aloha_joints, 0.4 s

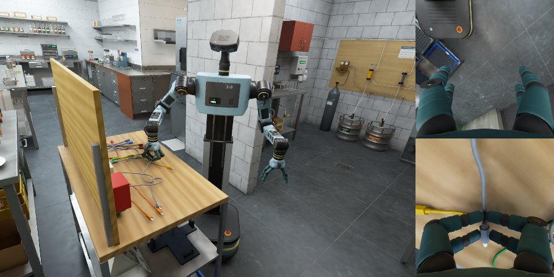R joints -46 33 21 128 37 -84 109, 243 -385 867, 5 -1 -100, -22 -97 0, 1, tips 19 -9 108, 19 9 108, -19 14 109, -19 -13 111. L joints -29 14 14 121 18 -95 -94, 271 339 835, 0 0 -100, 0 100 0, 112, tips 19 66 131, 19 -66 131, -19 -66 131, -19 66 131. Torso joints 813. Base. Camera 1418 -18 1540, -92 -4 -39, -6 100 5
[-0.500, 0.244, 0.237, 2.115, 0.322, -1.657, -1.641, 1.00, 0.019, 0.066, 0.131, 0.019, -0.066, 0.131, -0.019, -0.066, 0.131, -0.019, 0.066, 0.131, -0.797, 0.580, 0.374, 2.235, 0.651, -1.468, 1.897, 0.01, 0.019, -0.009, 0.108, 0.019, 0.009, 0.108, -0.019, 0.014, 0.109, -0.019, -0.013, 0.111, 0.813, 0.000, 0.000, 0.000]

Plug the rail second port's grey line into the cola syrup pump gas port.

[-0.500, 0.244, 0.236, 2.114, 0.322, -1.657, -1.641, 1.00, 0.019, 0.066, 0.131, 0.019, -0.066, 0.131, -0.019, -0.066, 0.131, -0.019, 0.066, 0.131, -0.752, 0.602, 0.355, 2.209, 0.661, -1.482, 1.893, 0.00, 0.019, -0.007, 0.107, 0.019, 0.006, 0.105, -0.019, 0.008, 0.106, -0.019, -0.005, 0.105, 0.813, 0.000, 0.000, 0.000]
